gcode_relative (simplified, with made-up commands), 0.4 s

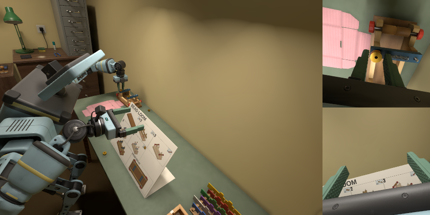R 505 -313 383, 94 35 -7, 35 -94 -3, 110. L 462 449 121, 0 1 -100, 91 40 0, 28. Base. Camera 459 -808 770, 25 80 -55, 97 -23 11

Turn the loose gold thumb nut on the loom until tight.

T2 G91 G1 X-0.1 Y0.0 Z-0.6 A-0.2 B-0.4 C13.3 S12.6
